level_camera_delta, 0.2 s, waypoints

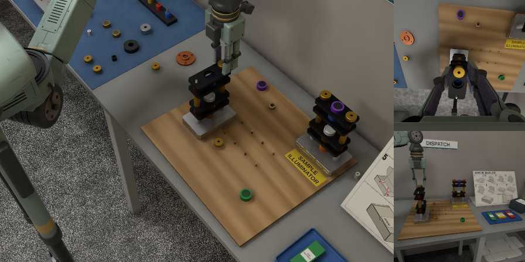R 54 888 891, 0 100 0, 65 0 -76, 34. Base. Camera 1909, -1 80 60, 100 1 0

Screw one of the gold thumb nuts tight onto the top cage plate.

R499500500500441500500 B500500500
